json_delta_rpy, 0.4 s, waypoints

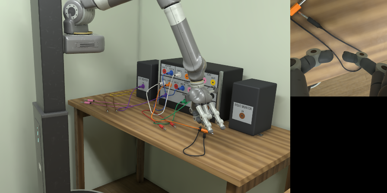R 478 -459 100, 15 -11 -98, -15 -99 9, 17, tips 0 -23 157, 30 122 160, 0 17 158, -30 123 159. Camera -419 -1528 599, 47 84 -27, 88 -48 3

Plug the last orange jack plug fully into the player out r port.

{"arm": {"position": {"x": 43.6, "y": 65.5, "z": 16.7}, "rotation": {"roll": 0.3, "pitch": 1.9, "yaw": -24.6}, "grip": 0.15, "thumb": {"thumb_x": 0.0, "thumb_y": -1.1, "thumb_z": 0.6}, "index": {"index_x": 0.0, "index_y": 3.0, "index_z": -3.0}, "middle": {"middle_x": 0.0, "middle_y": 4.7, "middle_z": 1.4}, "ring": {"ring_x": 0.0, "ring_y": 1.9, "ring_z": -1.9}}}
